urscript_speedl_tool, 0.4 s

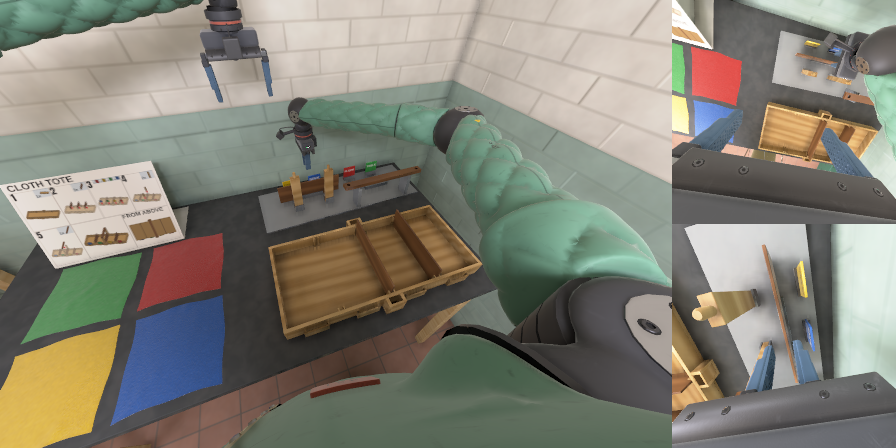R -118 531 797, 1 100 0, -37 0 93, 26. L -226 204 614, 0 100 0, 94 0 34, 110. Base. Head -20 48. Camera 711, 0 75 66, 100 0 0

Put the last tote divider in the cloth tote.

speedl(in_tool([-0.001, 0.000, 0.062, 0.00, 0.00, 0.00]), a=5) # right
rq_move(194) # right
speedl(in_tool([0.000, 0.000, 0.000, 0.00, 0.00, 0.00]), a=5) # left
rq_move(0) # left
set_base([0.000, 0.000, 0.000])
set_head([0.00, 0.00])
